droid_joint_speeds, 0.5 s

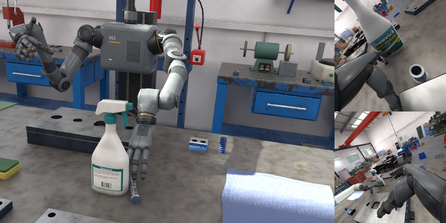R joints 18 22 21 127 72 -81 48, 544 -199 305, 7 92 -40, 99 -2 13, 96, tips 17 -13 122, 29 106 124, 6 107 125, -18 107 121. L joints 69 35 -61 22 -104 43 -173, 799 284 19, 0 -1 -100, -99 -12 0, 96, tips 17 36 107, 32 -129 107, 6 -131 108, -20 -129 105. Torso joints 611. Camera 1635 533 507, -93 -18 -32, -21 98 7

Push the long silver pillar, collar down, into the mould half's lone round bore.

[0.00, 0.00, -0.01, -0.01, 0.00, 0.01, -0.01, 0.00, 0.000, 0.000, 0.000, 0.000, 0.000, 0.000, 0.000, 0.000, 0.000, 0.000, 0.000, 0.000, 0.05, -0.06, -0.38, -0.16, 0.40, -0.11, -0.04, 0.00, 0.000, 0.000, 0.000, 0.000, 0.000, 0.000, 0.000, 0.000, 0.000, 0.000, 0.000, 0.000, 0.003]
